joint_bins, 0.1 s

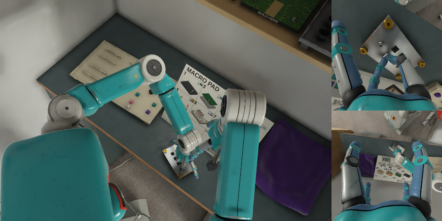R joints 122 17 -60 52 109 -115 -21, 416 34 560, 0 0 -100, -1 100 0, 126, tips 0 -73 123, 72 0 123, 0 72 123, -72 0 123. L joints 74 44 -102 96 -102 56 -92, 423 198 41, 0 0 -100, -96 -29 0, 0, tips 0 6 124, 93 0 111, 0 -6 123, -94 0 111. Torso joints 476. Base. Camera 194 -184 1245, 15 46 -88, 97 -25 4

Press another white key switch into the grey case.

128 128 128 128 128 128 128 255 128 128 128 128 128 128 128 128 128 128 128 128 127 128 128 127 128 128 128 1 128 128 128 127 128 129 128 128 128 129 128 129 128 128 128 128
